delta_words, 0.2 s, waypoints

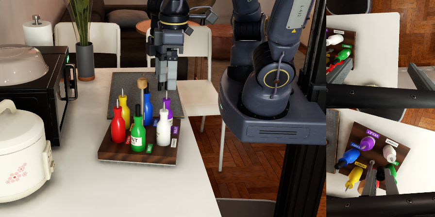R 3 476 1192, 0 100 0, 41 0 -91, 15. L 30 364 924, 0 100 0, -3 0 -100, 110. Base. Camera 1474, 1 44 90, 100 -2 0

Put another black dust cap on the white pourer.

R right 10 down 19 near 28 tipaway 0 close 5 L right 0 B500500500
